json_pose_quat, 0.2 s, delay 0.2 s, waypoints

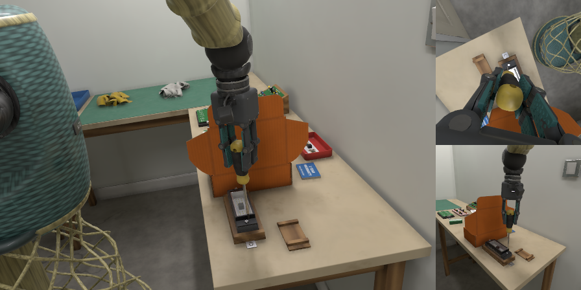R 561 -176 218, 0 1 -100, -75 66 1, 31. Camera 456 -809 549, 9 90 -42, 98 -15 -12
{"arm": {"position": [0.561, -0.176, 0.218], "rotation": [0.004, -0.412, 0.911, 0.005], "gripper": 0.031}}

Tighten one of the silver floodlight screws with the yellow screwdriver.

{"arm": {"position": [0.560, -0.176, 0.218], "rotation": [0.006, -0.750, 0.661, 0.004], "gripper": 0.022}}
